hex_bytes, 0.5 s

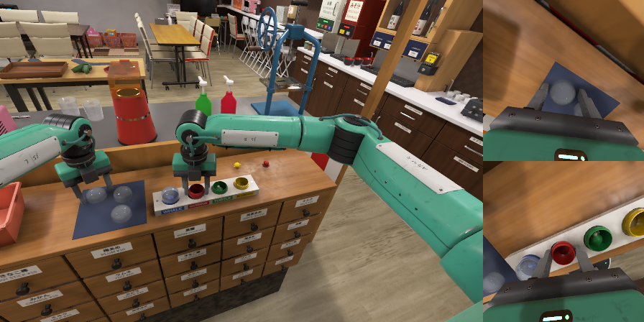R -90 491 479, 1 100 1, 99 -1 11, 47. L -371 509 459, 0 100 1, 73 -1 69, 61. Camera 525, 5 61 79, 100 -9 0

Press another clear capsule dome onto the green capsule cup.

8018068028018177FF7958008088058008008009E1
